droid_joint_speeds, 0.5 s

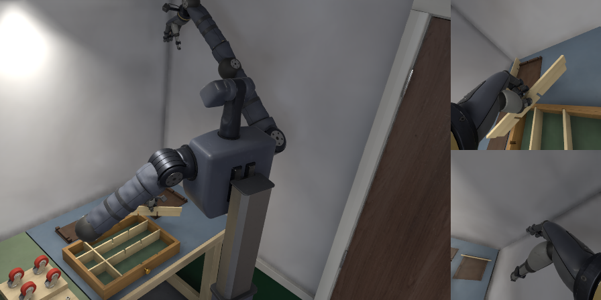R joints 134 -7 -92 9 -87 96 -164, 628 -84 815, 0 0 -100, 100 0 0, 96, tips 15 -12 123, 21 106 124, 4 106 125, -13 107 122, -28 104 102. L joints 15 50 -56 120 26 -41 18, 389 106 139, 10 -11 -99, -68 72 -14, 0, tips 16 -42 124, 22 -59 126, 2 -53 124, -9 -33 67, -20 -33 62. Torso joints 925. Base. Camera -917 795 1301, 68 -55 -49, -57 -81 12

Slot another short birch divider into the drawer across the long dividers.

[0.00, -0.02, 0.00, -0.04, 0.00, 0.00, -0.02, 0.00, 0.000, 0.000, 0.000, 0.000, 0.000, 0.000, 0.000, 0.000, 0.000, 0.000, 0.000, 0.000, 0.000, 0.000, 0.000, 0.70, 0.48, -0.77, -0.18, 1.93, 0.40, -2.08, 1.00, 0.000, 0.000, 0.000, 0.000, 0.000, 0.000, 0.000, 0.000, 0.000, 0.000, 0.000, 0.000, 0.000, 0.000, 0.000, 0.000, 0.000, 0.000, 0.000]
